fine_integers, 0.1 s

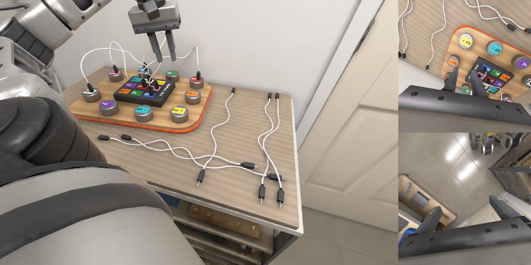R 343 -381 292, 0 0 -100, 0 100 0, 110. L 366 510 228, 16 -1 -99, -71 69 -12, 29. Base. Head 49 44. Camera 94 62 424, 48 55 -69, 75 -66 0
34285,-38082,29207,-15,-31412,-1,11000,36608,51048,22757,-11776,27554,-1111,2883,0,0,0,8505,7592

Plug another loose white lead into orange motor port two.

34298,-38085,29197,-14,-31412,-7,11000,36594,47402,21325,-7170,29568,-895,2883,1,0,-3,8488,7593
